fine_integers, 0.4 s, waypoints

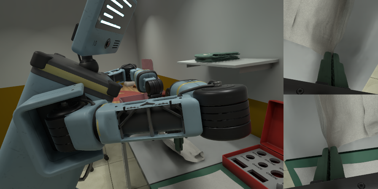R 420 -114 85, -1 1 -100, 100 7 -1, 2. L 417 107 84, 1 0 -100, -100 -5 -1, 2. Base. Camera 134 -691 466, 25 94 -24, 95 -28 -10
41966,-11400,8502,-21285,-22891,-24,207,41723,10688,8436,-22761,21548,-22,205,0,0,0

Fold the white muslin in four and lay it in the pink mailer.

38549,-10247,15242,-21364,-22821,40,0,38407,11775,15088,-22381,21894,140,0,2,-6,0
